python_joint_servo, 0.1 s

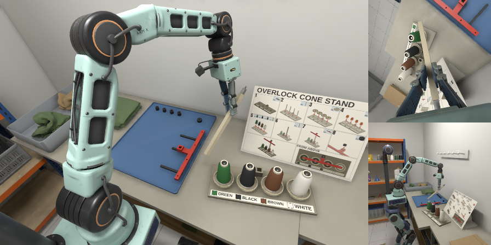R joints 6 29 -24 82 -5 75 20, 474 -267 282, -18 -22 -96, 70 65 -28, 15. Torso joints 352. Base. Camera -94 -318 757, 67 29 -68, 29 -95 -11
arm.servo_j([0.103, 0.502, -0.424, 1.427, -0.083, 1.314, 0.358])
arm.gripper.move(0.015)
torso.move(0.352)
base.move(0.000, 0.000, 0.000)

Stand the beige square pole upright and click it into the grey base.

arm.servo_j([0.076, 0.428, -0.481, 1.498, -0.142, 1.216, 0.460])
arm.gripper.move(0.000)
